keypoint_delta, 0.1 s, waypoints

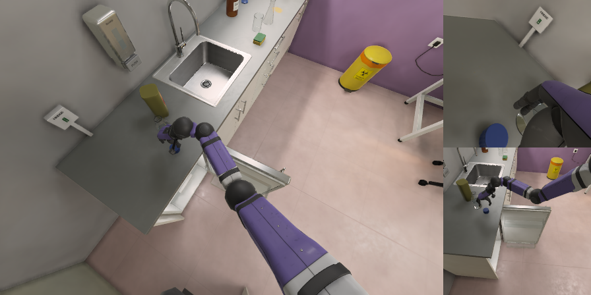R -251 699 311, -1 100 0, -93 0 38, 66, tips 15 9 122, 24 90 123, 6 89 123, -9 31 78, -18 32 70. Base. Camera 1704, 0 92 38, 100 0 0

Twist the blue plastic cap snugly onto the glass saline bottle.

R499530497487500512517500500t500501500i500496501m500497500r499500500l500500501
